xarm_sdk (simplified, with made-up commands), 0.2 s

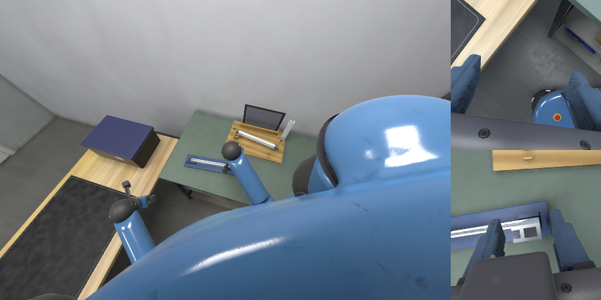R 422 -239 1029, 39 -29 -87, -60 -80 -1, 52. L 409 261 963, 42 6 -91, -21 -96 -16, 94. Base. Head -26 60. Camera 90 -29 1720, 45 -22 -87, -44 -90 0
right.set_servo_cartesian([421.8, -239.1, 1029.2, -179.5, -29.2, -37.0])
right.set_gripper_position(473)
left.set_servo_cartesian([408.7, 260.6, 963.3, -170.3, -22.9, -16.2])
left.set_gripper_position(850)
base.move(0.0, 0.0, 0.0)
head.move(-26.2, 60.0)

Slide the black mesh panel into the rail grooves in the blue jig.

right.set_servo_cartesian([422.7, -240.8, 1055.8, -179.5, -29.2, -35.5])
left.set_servo_cartesian([408.9, 260.4, 963.1, -170.3, -22.9, -16.2])
base.move(0.0, 0.1, 0.0)
